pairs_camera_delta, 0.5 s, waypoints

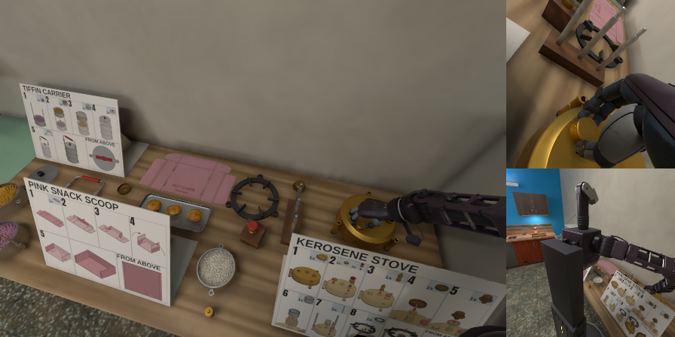R 323 168 706, 0 62 78, -86 -40 31, 18, tips 8 24 104, 22 54 105, 5 56 105, -8 36 47, -18 35 43. Base. Camera 758, 0 -62 -78

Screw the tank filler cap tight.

position x=+0 y=-1 z=+0 rotation rx=+0.0 ry=+10.1 rz=+12.6 grip=-15 thumb thumb_x=+11 thumb_y=+27 thumb_z=-11 index index_x=-4 index_y=-14 index_z=-5 middle middle_x=+0 middle_y=-13 middle_z=-6 ring ring_x=+0 ring_y=+0 ring_z=+0 little little_x=+0 little_y=+0 little_z=+0 | base forward=+0 left=+0 turn_left=+0.0
